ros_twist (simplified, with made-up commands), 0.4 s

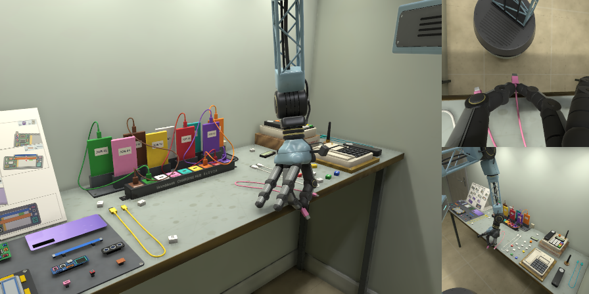R 397 293 824, -32 -7 -95, -52 84 11, 0, tips 0 -12 175, 30 123 158, 0 11 178, -30 128 154. Base. Camera -398 589 1231, 95 -9 -29, -9 -100 0

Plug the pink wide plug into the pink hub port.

twist: {linear: {x: 0.000, y: 0.000, z: 0.000}, angular: {x: 0.00, y: 0.00, z: 0.00}}
gripper: {position: 0.001}
thumb: {thumb_x: 0.000, thumb_y: 0.004, thumb_z: 0.000}
index: {index_x: 0.000, index_y: 0.000, index_z: 0.000}
middle: {middle_x: 0.000, middle_y: 0.000, middle_z: 0.000}
ring: {ring_x: 0.000, ring_y: 0.000, ring_z: 0.000}
cmd_vel: {linear: {x: 0.000, y: 0.000}, angular: {z: 0.000}}
